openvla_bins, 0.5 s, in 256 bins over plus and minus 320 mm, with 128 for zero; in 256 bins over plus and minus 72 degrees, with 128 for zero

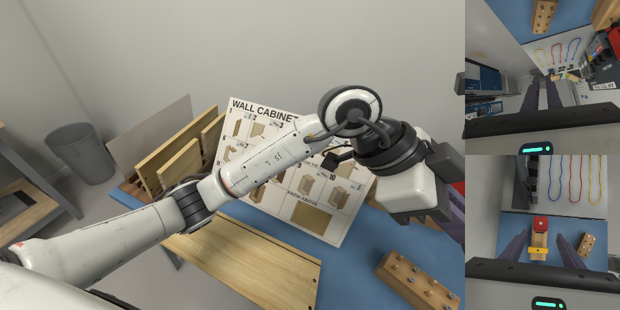R 525 -24 392, 36 81 45, -52 58 -63, 70. L 336 118 241, 73 68 2, 55 -61 56, 16. Base. Camera 502, 0 -74 -68

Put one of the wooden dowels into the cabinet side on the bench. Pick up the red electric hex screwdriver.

128 135 132 128 128 128 139 123 143 126 175 157 131 31 128 128 128
